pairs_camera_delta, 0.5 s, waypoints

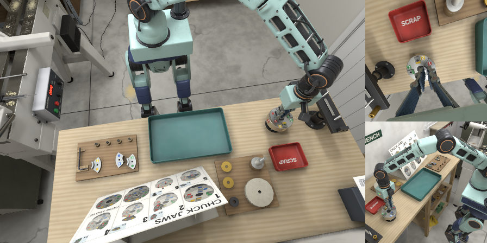R 383 -27 774, 6 36 93, -99 17 0, 9. Base. Camera 809, -2 -41 -91

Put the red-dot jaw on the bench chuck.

position x=+1 y=+0 z=+3 rotation rx=-3.5 ry=-2.5 rz=+1.2 grip=-9 | base forward=+0 left=+0 turn_left=+0.0
